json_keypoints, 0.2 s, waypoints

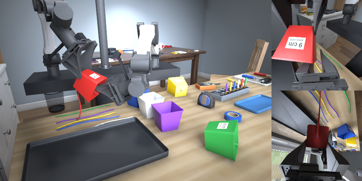R 461 -142 199, 35 51 -79, -83 55 -2, 65. L 442 -98 140, -41 -85 -34, -91 41 8, 22. Camera 1145 -143 364, -90 26 -34, 29 96 -3
{"right": {"points": [419.0, -203.1, 293.8, 496.8, -165.8, 200.3, 425.9, -119.0, 198.5]}, "left": {"points": [491.5, 3.6, 180.6, 423.3, -89.5, 141.9, 461.3, -106.7, 138.8]}}

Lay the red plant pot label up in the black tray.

{"right": {"points": [419.9, -203.2, 302.5, 494.1, -165.8, 208.1, 432.7, -122.8, 206.6]}, "left": {"points": [493.3, 6.9, 183.0, 424.3, -84.5, 141.5, 462.1, -102.0, 138.4]}}
